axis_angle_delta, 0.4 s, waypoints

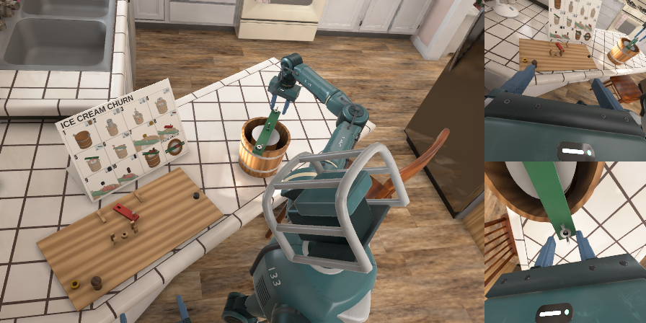R 185 -722 195, 0 0 -100, 97 -26 0, 40. L 357 165 298, 44 -77 -45, -84 -53 9, 110. Base. Camera 227 438 1150, 3 -66 -75, -97 -21 15

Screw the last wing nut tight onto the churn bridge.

right position: 0.7 1.3 0.0; rotation: 0.04 -0.96 0.27 0.1
left position: 0.0 0.0 0.0
base: 0.0 0.0 0.0
